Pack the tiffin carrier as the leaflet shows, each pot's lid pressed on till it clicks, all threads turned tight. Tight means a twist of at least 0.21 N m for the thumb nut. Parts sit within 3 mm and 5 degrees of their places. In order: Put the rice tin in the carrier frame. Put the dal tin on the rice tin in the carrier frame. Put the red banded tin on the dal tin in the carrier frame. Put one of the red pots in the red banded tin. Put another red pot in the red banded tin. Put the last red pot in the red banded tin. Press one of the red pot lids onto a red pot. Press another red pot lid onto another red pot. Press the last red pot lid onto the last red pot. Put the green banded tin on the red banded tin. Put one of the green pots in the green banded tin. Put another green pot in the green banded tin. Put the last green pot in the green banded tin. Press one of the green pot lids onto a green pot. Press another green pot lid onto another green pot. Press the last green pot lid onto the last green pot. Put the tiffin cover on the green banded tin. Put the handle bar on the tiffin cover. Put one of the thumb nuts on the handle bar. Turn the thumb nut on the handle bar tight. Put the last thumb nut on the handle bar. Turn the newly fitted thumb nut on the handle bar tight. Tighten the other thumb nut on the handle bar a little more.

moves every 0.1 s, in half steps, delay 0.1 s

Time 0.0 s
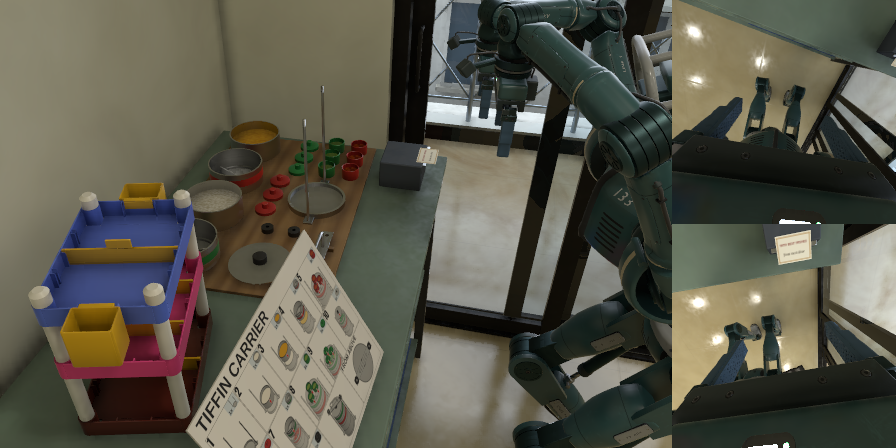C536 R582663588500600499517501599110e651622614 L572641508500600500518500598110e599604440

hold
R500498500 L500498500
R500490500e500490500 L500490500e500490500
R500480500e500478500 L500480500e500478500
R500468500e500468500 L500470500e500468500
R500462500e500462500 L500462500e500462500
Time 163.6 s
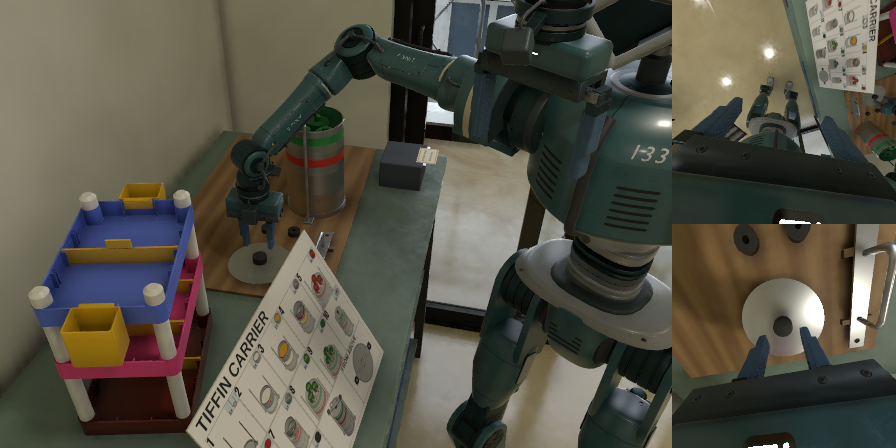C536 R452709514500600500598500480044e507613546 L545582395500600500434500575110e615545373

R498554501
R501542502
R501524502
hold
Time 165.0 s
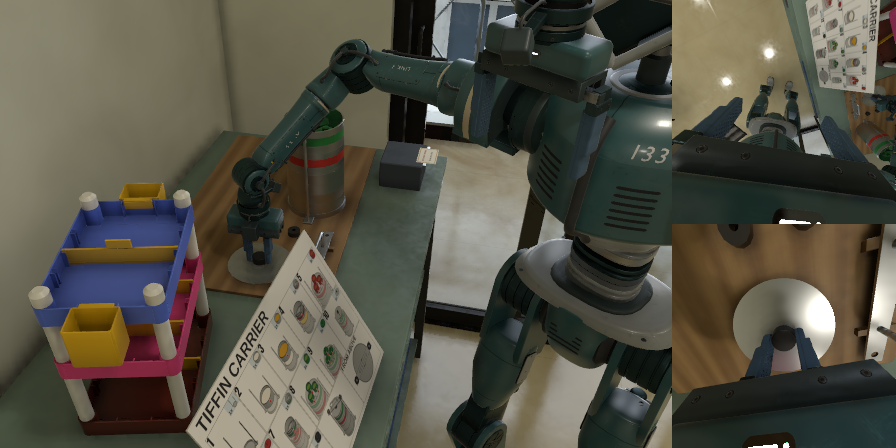C536 R452720514500600500598500479030e505619544 L545582395500600500434500575110e615545373

R501486502
R501464502
R497434513
R498408530
R494392550
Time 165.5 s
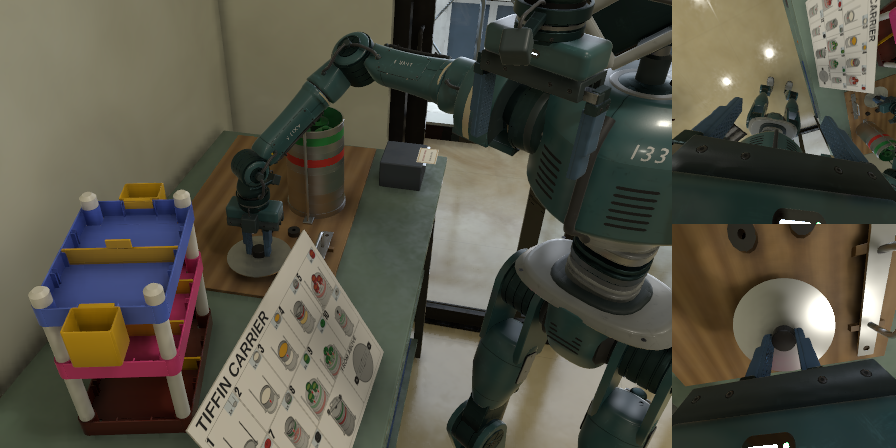C536 R452713515500600500598500480030e506615546 L545582395500600500434500575110e615545373

R493390562
R493392569e540446525
R494394571500502500500
R493394573
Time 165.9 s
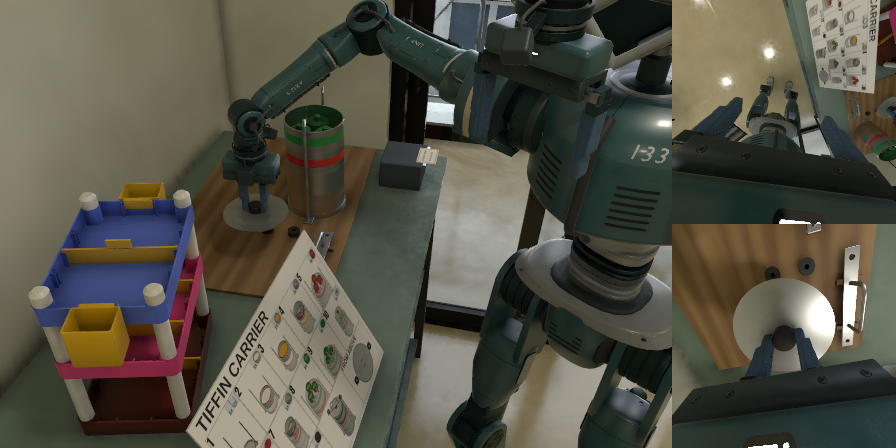C536 R450690527500600500598500480030e514601551 L545582395500600500434500575110e615545373

R494394575
R495398577
R496402581
R505416589
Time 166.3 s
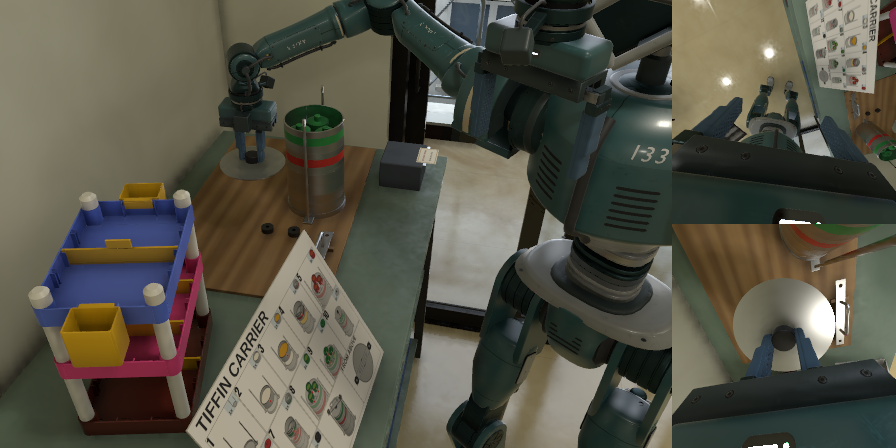C536 R449668543499600500598501479030e521593554 L545582395500600500434500575110e615545373

R519436603
R531460612
R540482612
R539498597501500497500
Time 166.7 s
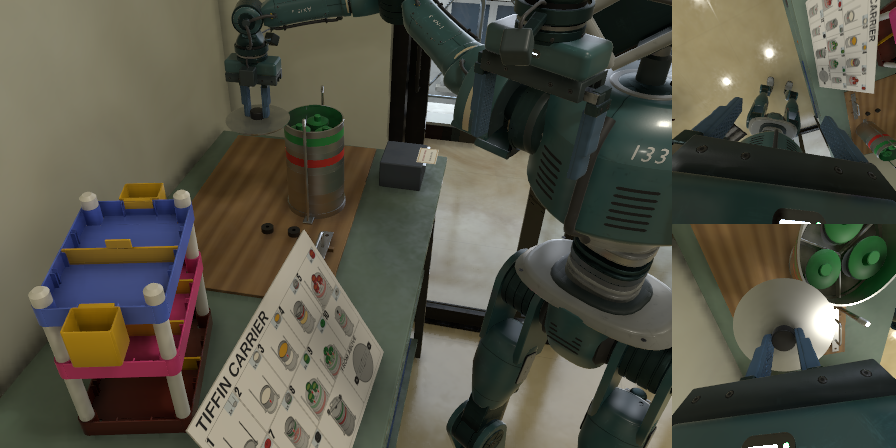C536 R452654564499600499598501480030e527589556 L545582395500600500434500575110e615545373

R531506574
R520508544
R509504518
hold
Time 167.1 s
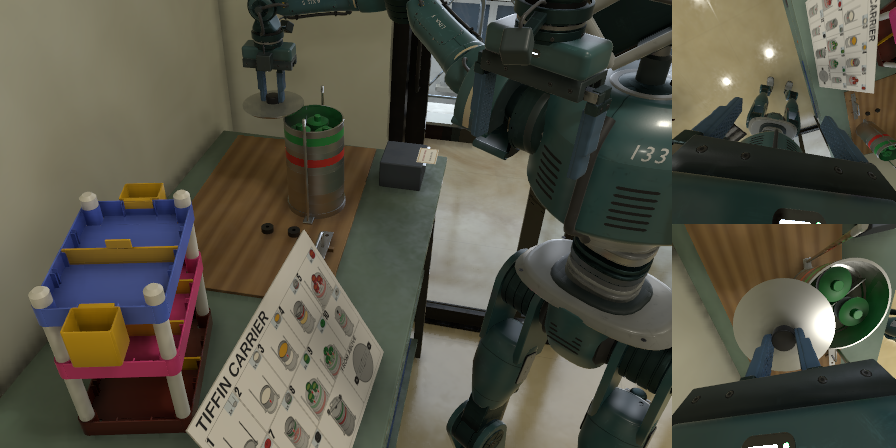C536 R458655580500600499598500480030e529589558 L545582395500600500434500575110e615545373

hold
R526498493e532490510
R558500486
R588498479503502501500
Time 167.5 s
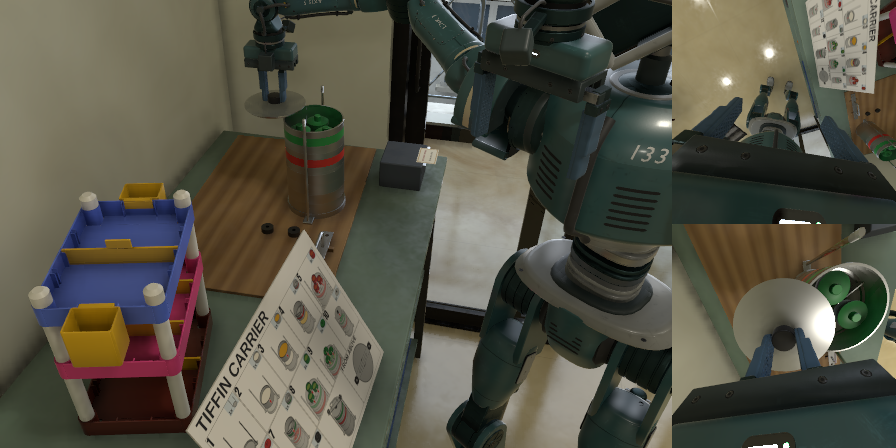C536 R460655580501600500598500480030e531589558 L545582395500600500434500575110e615545373

R600502476
R581512479
R553524484
R525530492
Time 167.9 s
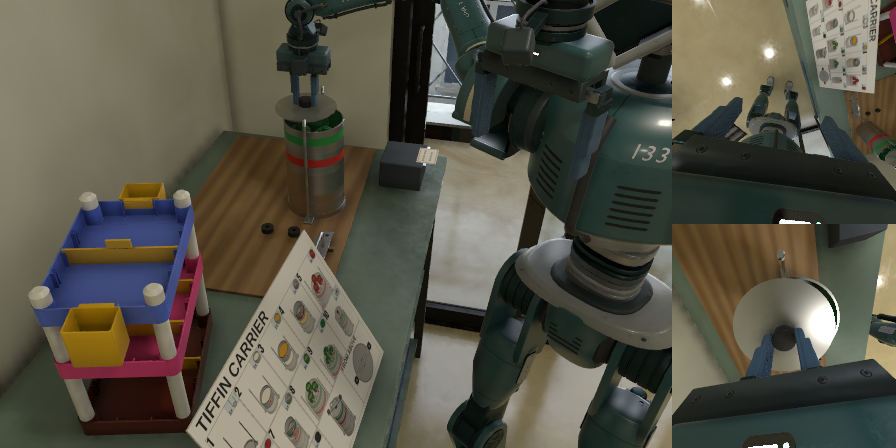C536 R478656576500600502598501479030e550581561 L545582395500600500434500575110e615544373

R508526498
R501520502
R500512504
hold
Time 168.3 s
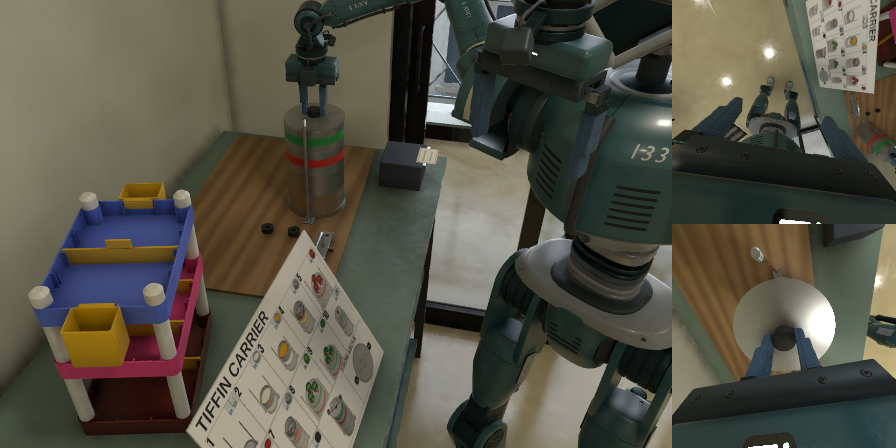C536 R481662575500600501598500479030e551581561 L545582395500600500434500575110e615544373

hold
hold
R500500500
hold
hold
hold
R500500500500500500512
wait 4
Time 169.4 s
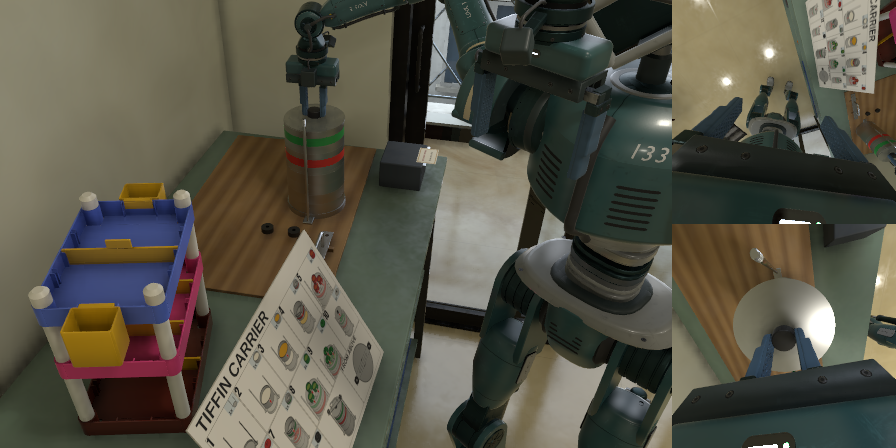C536 R481662575500600501598500479030e551581561 L545582395500600500434500575110e615544373

hold
hold
hold
R500494500
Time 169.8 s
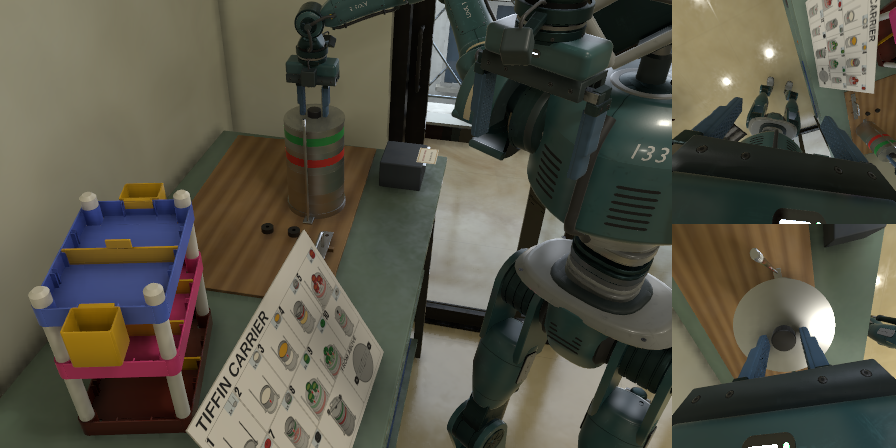C536 R481662575500600501598500479042e551581561 L545582395500600500434500575110e615544373

R500474500
R505460493
R520464469
R535476441
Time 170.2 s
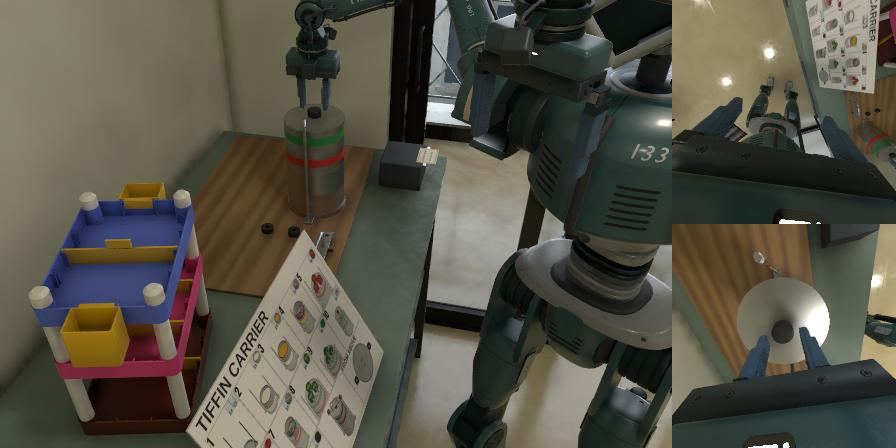C536 R482656574500600501598500479042e553580560 L545582395500600500434500575110e615544373

R545490421
R546508409
R537534407
R521558410
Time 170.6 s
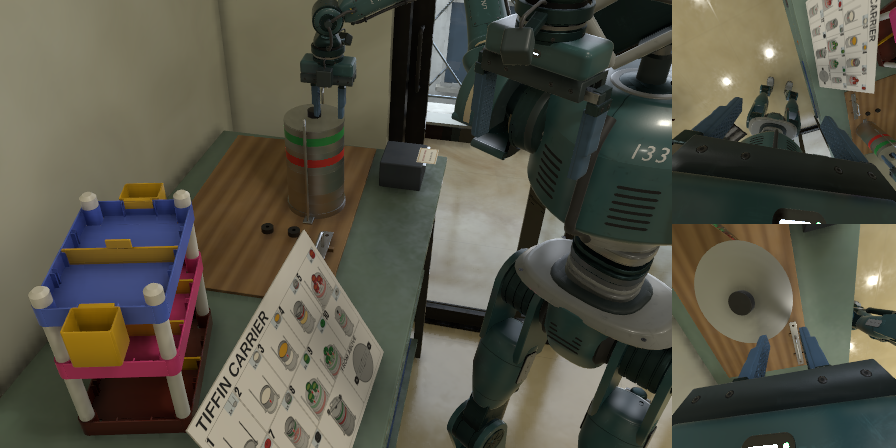C536 R492656557500600502598501479042e561573558 L545582395500600500434500575110e615544373

R504576419
R490582424497498499500e442522510
R483584428
R478584426
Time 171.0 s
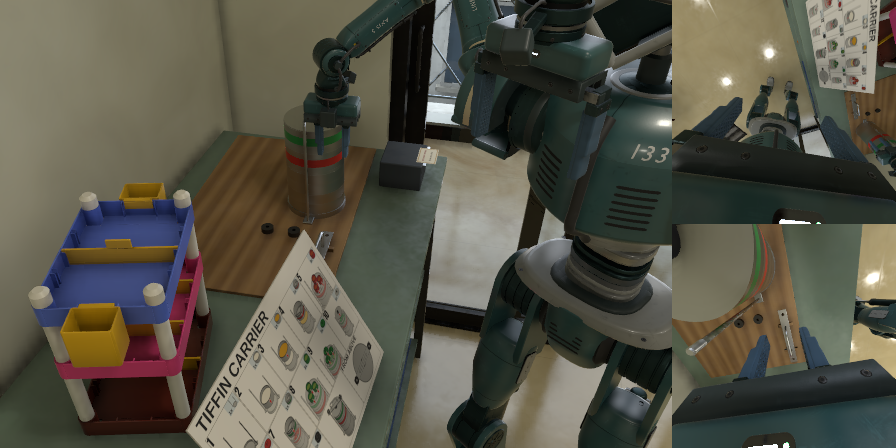C536 R492671540500600501598500479042e554574558 L545582395500600500434500575110e615544373

R476582427498500501500
R476582427
R477582429
R477574433
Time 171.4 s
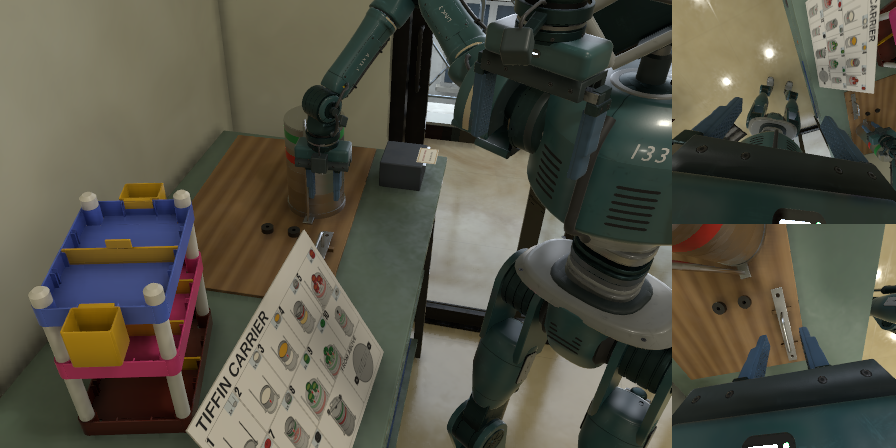C536 R488689525501600500598499479042e536582557 L545582395500600500434500575110e615544373

R480558447
R486540464
R494520483
hold
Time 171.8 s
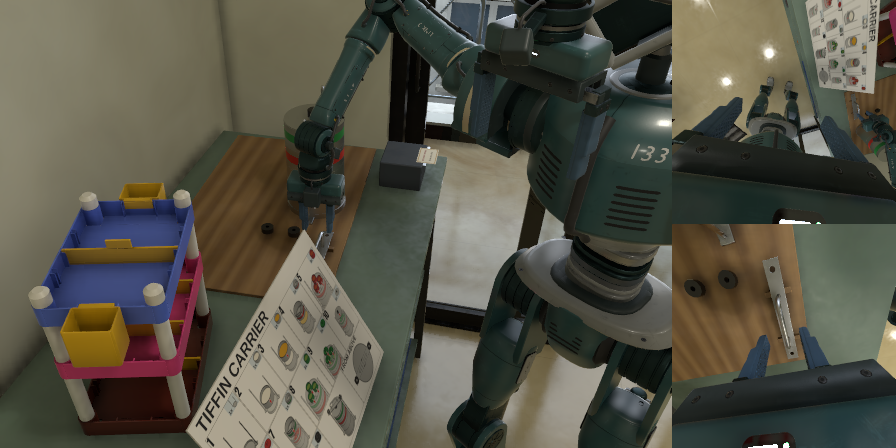C536 R484700515501600500598500479042e522592555 L545582395500600500434500575110e615544373

R500498500
hold
hold
R500526500500500500484
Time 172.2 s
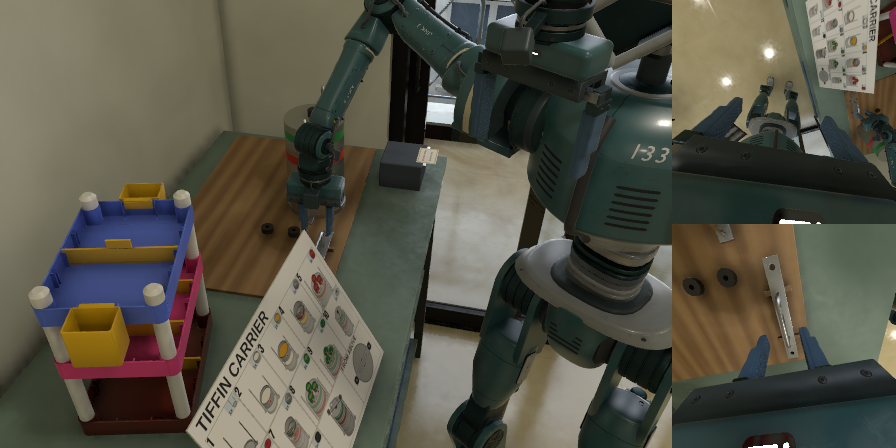C536 R484700515500600500598500479042e522593555 L545582395500600500434500575110e615544373

R501548502
R501554502
R500542500501500502500
R502524499
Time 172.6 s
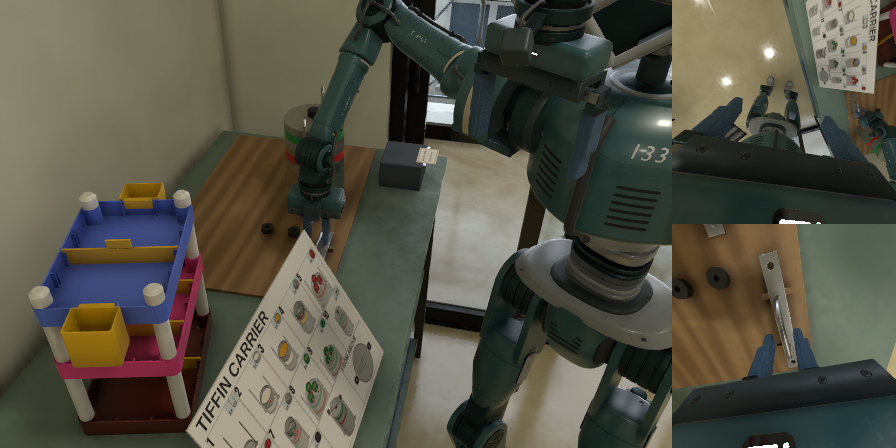C536 R484709515500600500598500479026e518597553 L545582395500600500434500575110e615544373

hold
hold
hold
R500500500500500500474
hold
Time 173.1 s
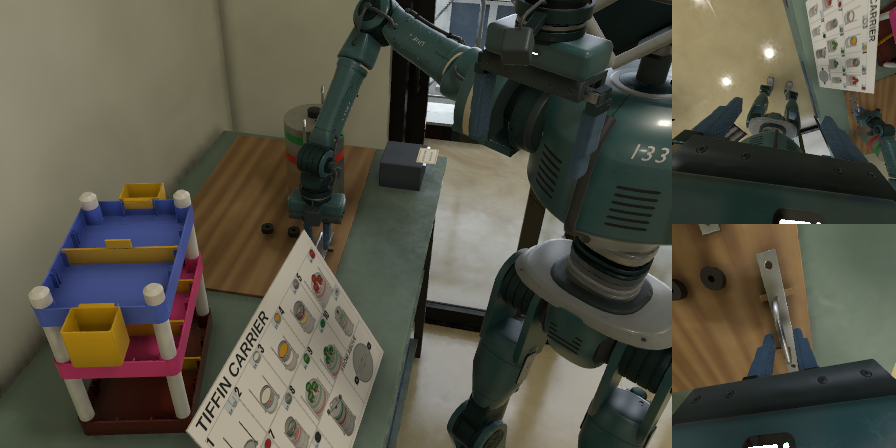C536 R484711515500600500598500479026e517599553 L545582395500600500434500575110e615544373

hold
hold
hold
hold
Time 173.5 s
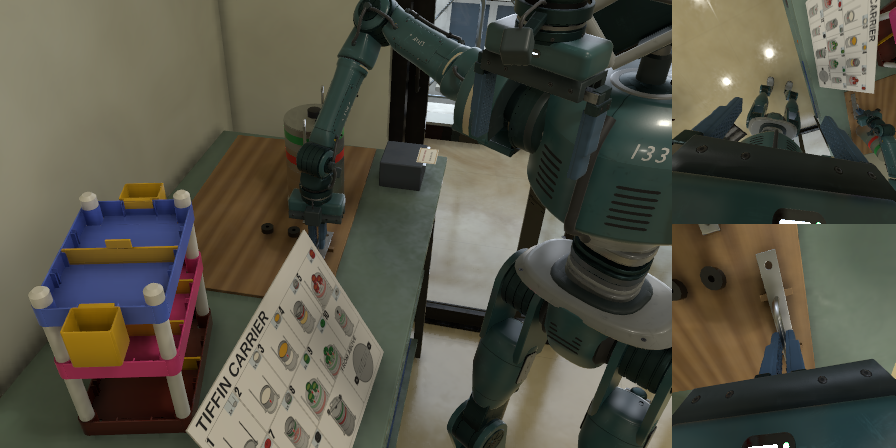C536 R484711515500600500598500479007e517599553 L545582395500600500434500575110e615544373

R501486502
R502462504e524480512
R507432505
R517408511
R523396518
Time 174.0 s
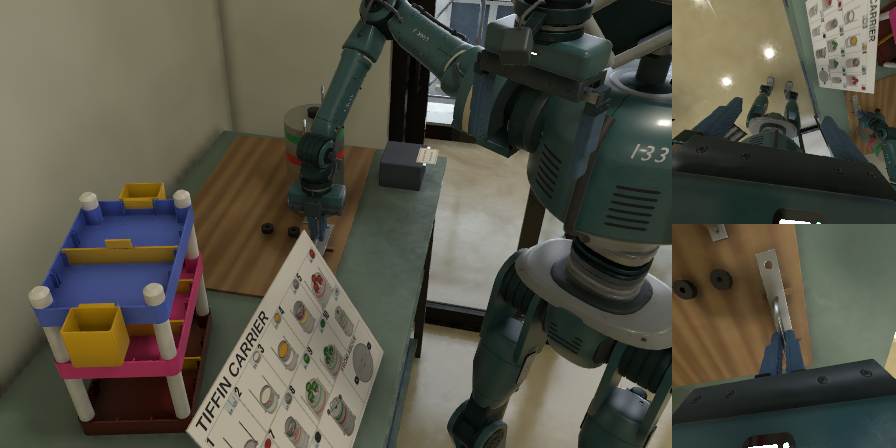C536 R485703515500600500598501479007e521595555 L545582395500600500434500575110e615544373

R524392521
R525394523499500498500
R525394523e591450507
R524394528
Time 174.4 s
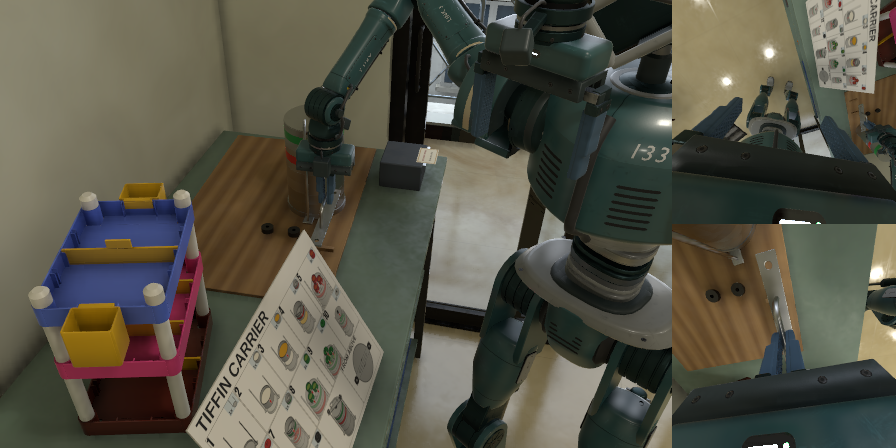C536 R490681520500600500598501479007e537580557 L545582395500600500434500575110e615544373

R521396536
R517402550
R511408562e581500505
R503422577e567538522
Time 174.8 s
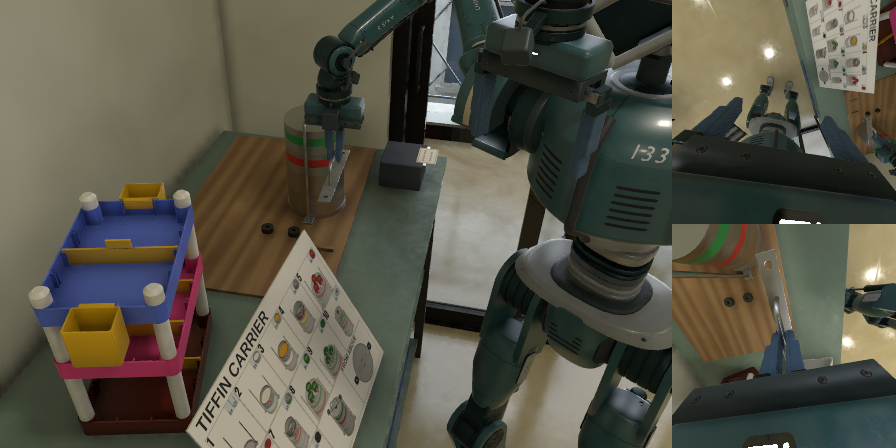C536 R494660528500600500598500480007e556573557 L545582395500600500434500575110e615545373

R496440589e548566532
R489458602499502498500e524560526
R483470608e507536514
R480478609
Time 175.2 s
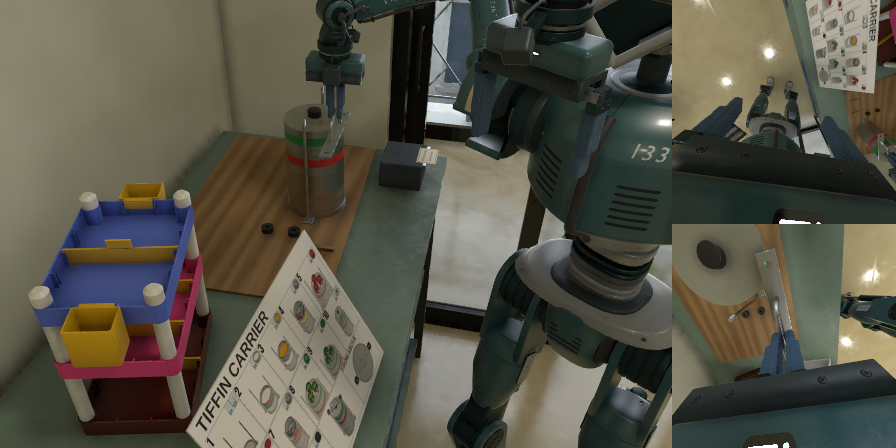C536 R494646546500600500598500480007e567583562 L545582395500600500434500575110e615544373

R480480609
R483482599
R488486578
R492492551
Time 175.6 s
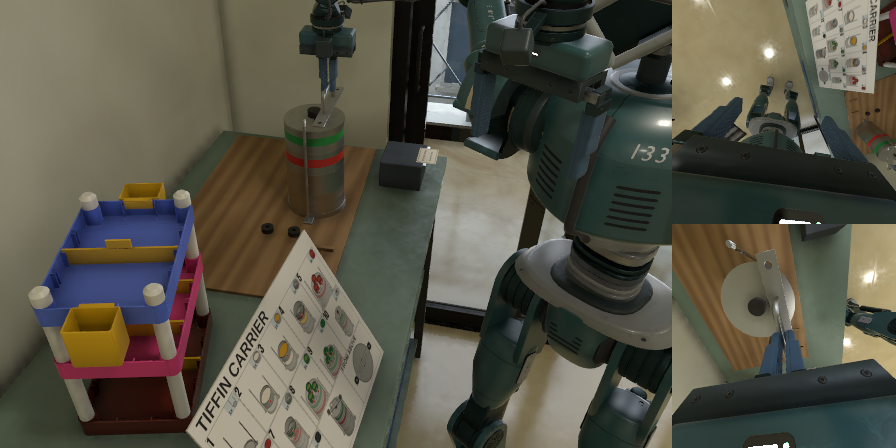C536 R490641567500600499598500479007e565585563 L545582395500600500434500575110e615544373

hold
R498500505
hold
hold
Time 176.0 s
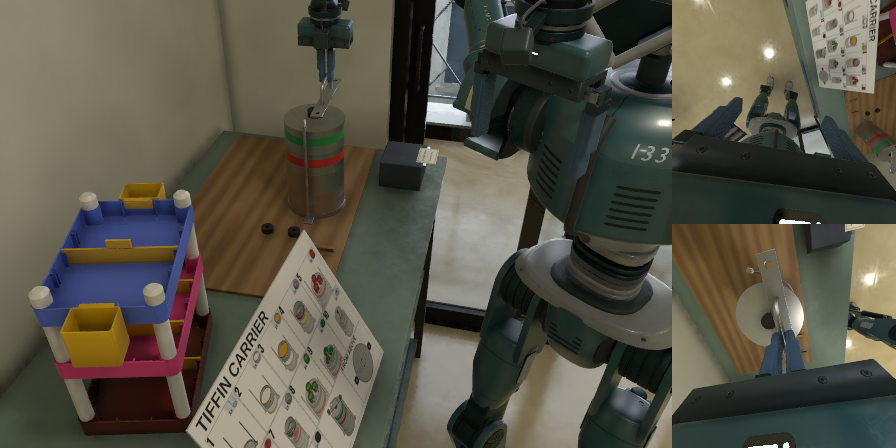C536 R489640574500600500598500479007e564585563 L545582395500600500434500575110e615544373

R480502506
R465504511
R461510511
R469514509
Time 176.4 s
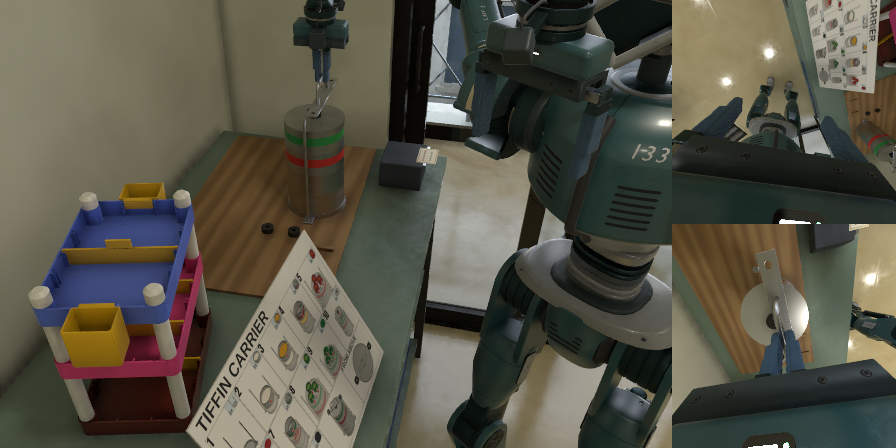C536 R485641575500600500598500479007e560586563 L545582395500600500434500575110e615544373

R482510505
hold
hold
hold
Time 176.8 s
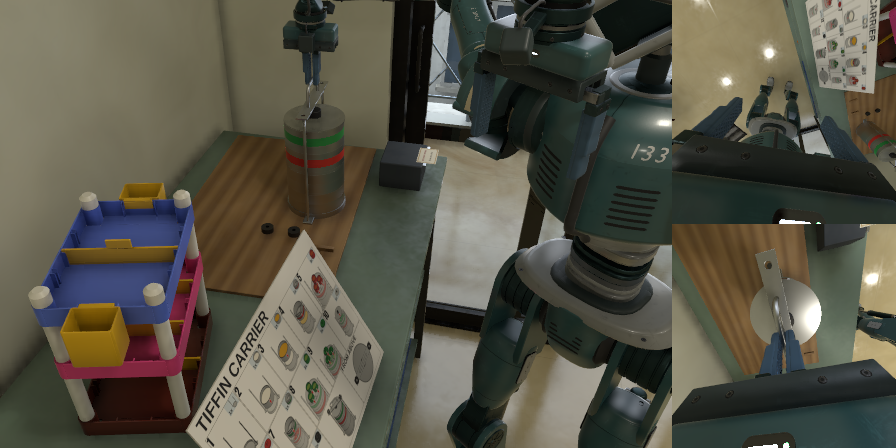C536 R481643576500600500598500479007e556587564 L545582395500600500434500575110e615544373

hold
R500502500
R502504499
R502508499
R500510500
R500512500
